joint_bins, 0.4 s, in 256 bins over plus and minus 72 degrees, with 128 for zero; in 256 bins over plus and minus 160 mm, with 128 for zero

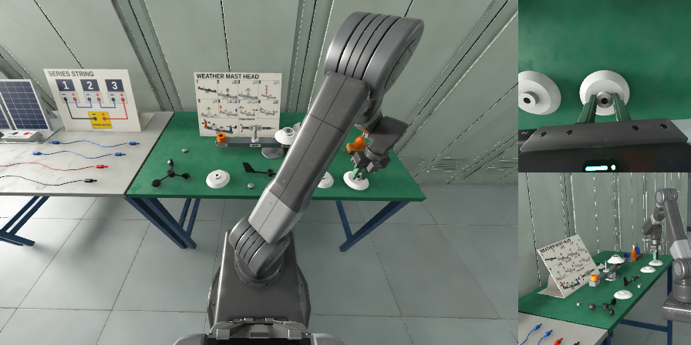R joints 47 39 85 0 56 -46, 355 -413 31, 0 0 -100, -1 -100 0, 29. Torso joints 350. Base. Head 0 50. Camera -92 -2 587, 64 0 -77, 0 -100 0

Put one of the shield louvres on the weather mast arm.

120 118 132 128 134 136 0 128 128 128 128 128 128
